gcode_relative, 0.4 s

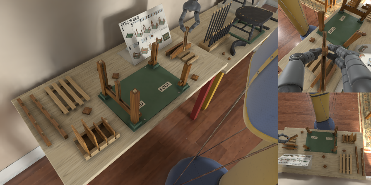R 491 -619 1010, -14 66 -74, 98 21 1, 12, tips 0 -18 176, 15 17 177, -15 16 178. Base. Camera 317 528 1694, 26 -59 -77, -91 -42 2

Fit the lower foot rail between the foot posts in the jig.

G91 G1 X28.3 Y79.8 Z18.2 A0.3 B-0.1 C15.8 S0.4
